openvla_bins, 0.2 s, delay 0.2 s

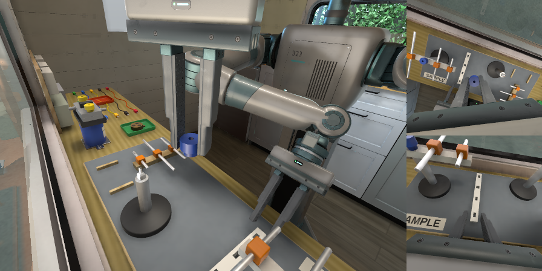R 135 195 434, -52 85 2, -64 -40 66, 38. L -16 7 266, -4 87 49, -92 -22 31, 28. Base. Camera 436, 5 -87 -49

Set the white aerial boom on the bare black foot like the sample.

128 128 128 128 128 128 77 128 128 128 128 128 128 0 128 128 128
